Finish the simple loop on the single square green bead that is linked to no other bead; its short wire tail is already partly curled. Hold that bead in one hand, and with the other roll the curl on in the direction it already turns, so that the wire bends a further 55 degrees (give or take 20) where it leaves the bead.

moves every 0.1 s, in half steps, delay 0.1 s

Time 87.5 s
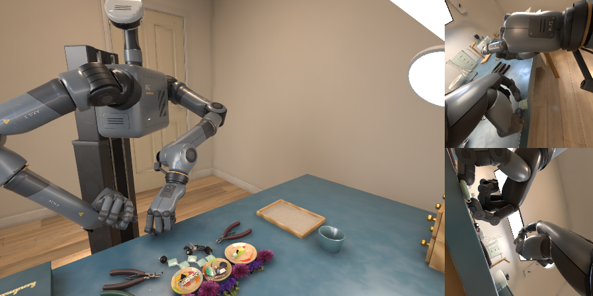C514 R435575362517527405562422488000t536577595i530610621m506540565r487538560e357521376 L460590385500600500530500596006t517471607i525441608m506456570r487459562e493519491

R475524535490486531500
R482526538489486528500
R486526540489486528500
R490526540491486529500
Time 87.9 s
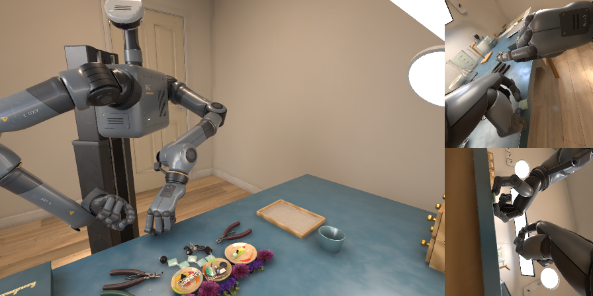C514 R431581371521523405578437502000t536577595i530610621m506540565r487538560e357519376 L460590385500600500530500596006t517471607i525441608m506456570r487459562e493519491

R497524540491484529500
R503522537491484529500
R507520532491486529500
R513516524491486529500
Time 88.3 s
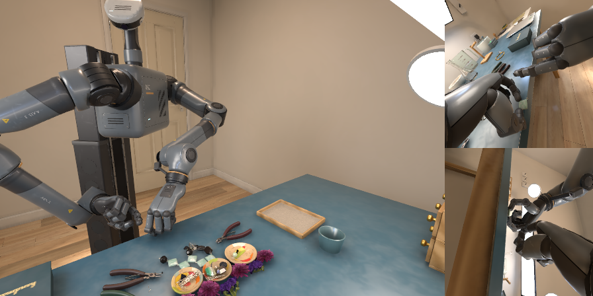C514 R431585378526522406588454514000t536577595i530610621m506540565r487538560e357519376 L460590385500600500530500596006t517471607i525441608m506456570r487459562e493519491

R518512517491486529500
R522504510491488524500
R522498504494490517500
R521502499498494510500
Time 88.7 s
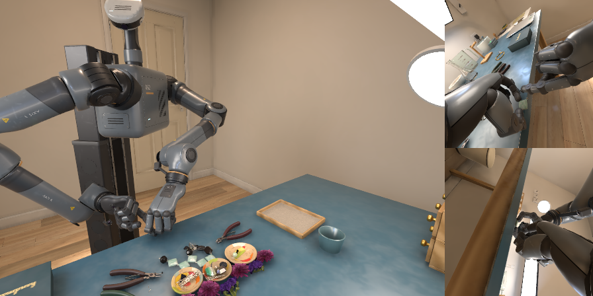C514 R435586382531520407593474525000t536577595i530610621m506540565r487538560e358518373 L460590385500600500530500596006t517471607i525441608m506456570r487459562e493519491

R516510499
R510514498
R505514498
R503512499
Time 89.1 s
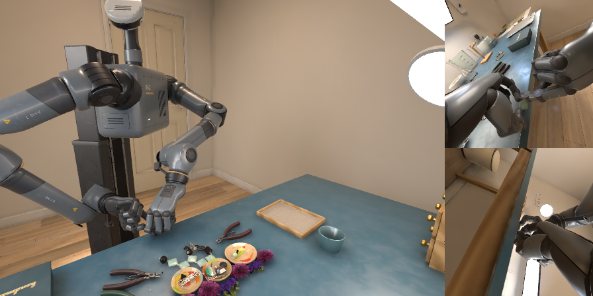C514 R438589382532520407593475526000t536577595i530610621m506540565r487538560e359520373 L460590385500600500530500596006t517471607i525441608m506456570r487459562e493519491

R501512498i500501499
R499514497
R498516499
R498516499i500499500
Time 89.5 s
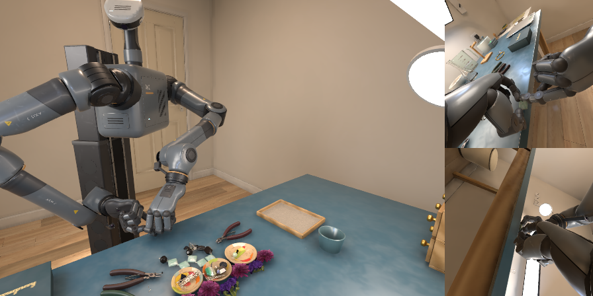C514 R438590381532519407593472526000t536577595i530612620m506540565r487538560e359522374 L460590385500600500530500596006t517471607i525441609m506456570r487459562e493519491

R498516499i500498501
R498516499
R496516498i500497501
hold
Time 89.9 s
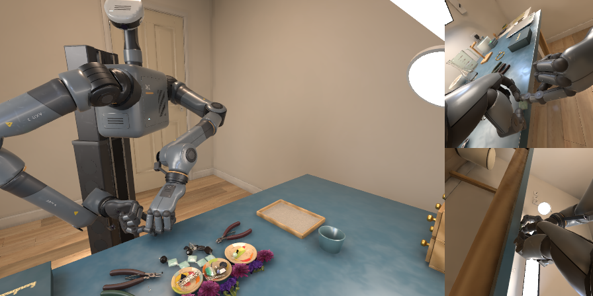C514 R437590381532519407592470526000t536577595i530613620m506540565r487538560e359522374 L460590385500600499530500596006t517471607i525441609m506456570r487459562e493519491

Ri500495502
hold
R496514500
Ri499494502
hold
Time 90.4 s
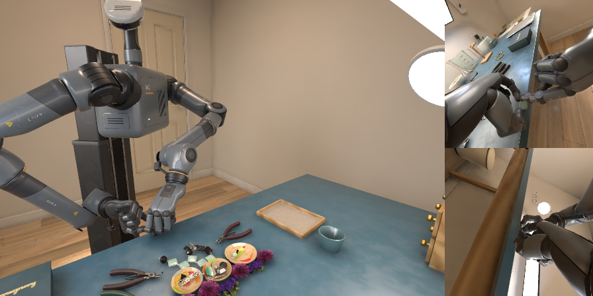C514 R437590381532519407592470525000t536577595i530613619m506540565r487538560e359522374 L460590385500600500530500596006t517471607i525441609m506456570r487459562e493519491

Ri499493503
Ri499493503
Ri499492503
hold
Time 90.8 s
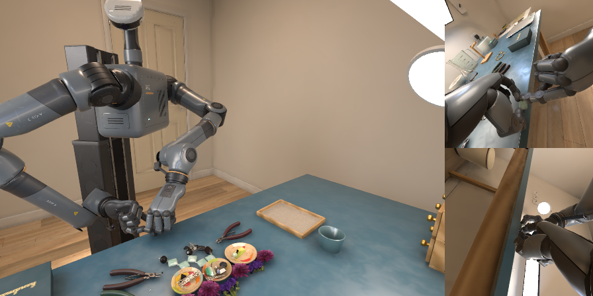C514 R437590381532519407592470525000t536577595i530612620m506540565r487538560e359522374 L460590385500600500530500596006t517470607i525441609m506456570r487459562e493519491

R496512498i499493502
hold
hold
hold
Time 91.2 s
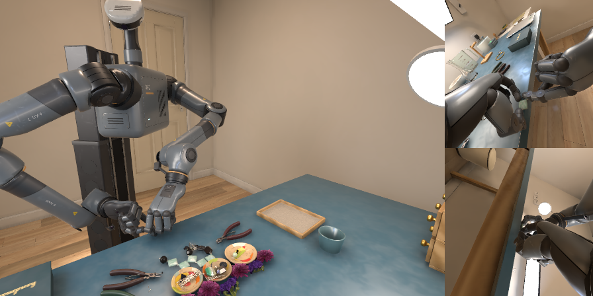C514 R437591381532520407592471526000t536577595i529607621m506540565r487538560e359522374 L460590385500600500530500596006t517471607i525441608m506456570r487459562e493519491

R496500498i500497501
R494490499i500498501
R493482501
R491480500i500503499
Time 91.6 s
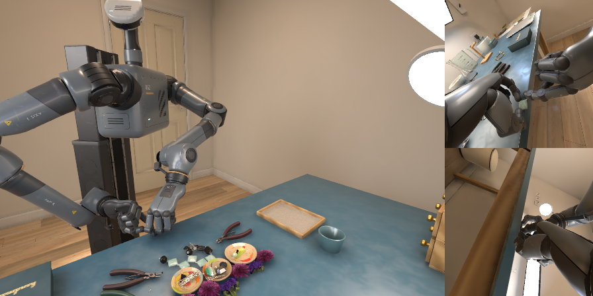C514 R436589381532520407593474526000t536577595i529605622m506540565r487538560e359519373 L460590385500600500530500595006t517471607i525441608m506456570r487459562e493519491

R489488499503504495500i500504498
R486496496504508486500
R483496490508512479500i500502499
R482492483510514474500
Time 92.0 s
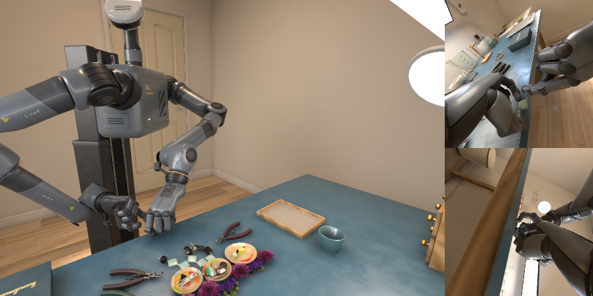C514 R434587381530521407593470523000t536577595i529609621m506540565r487538560e358519374 L460590385500600500530500595006t517471607i525441609m506456570r487459562e493519491

R485488475510514469500
R492484470510514469500
R499480464511514472500
R503478460511514472500
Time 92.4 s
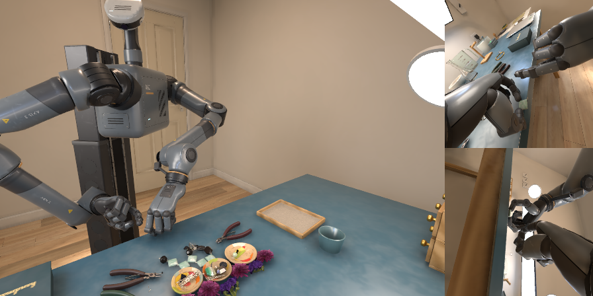C514 R430584376524523406584447509000t536577595i529610620m506540565r487538560e357519376 L460590385500600500530500595006t517471607i525441608m506456570r487459562e493519491

R507476457509516471500
R513476458509516471500
R519476460511514472500
R523478460511514472500
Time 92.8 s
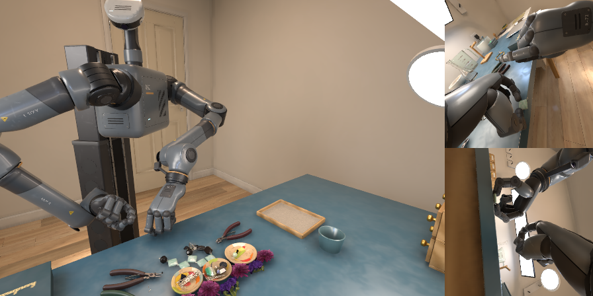C514 R432578367519525405571430496000t536577595i529610620m506540565r487538560e357519375 L460590385500600500530500595006t517471607i525441608m506456570r487459562e493519491

R529480463509514471500
R532484469509514471500
R537488478511514472500
R539492483511514472500
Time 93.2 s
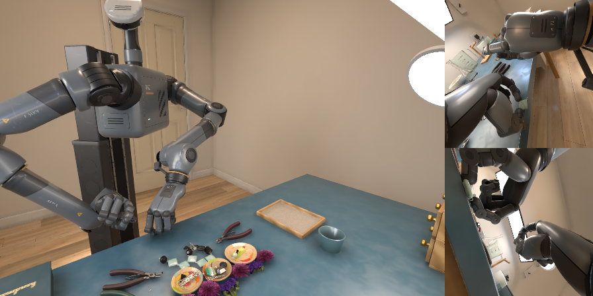C514 R438574359515529406554417483000t536577595i529610620m506540565r487538560e358524377 L460590385500600500530500596006t517471607i525441608m506456570r487459562e493519491

R536498490508512477500
R528502498505508485500
R515502501503504493500
hold
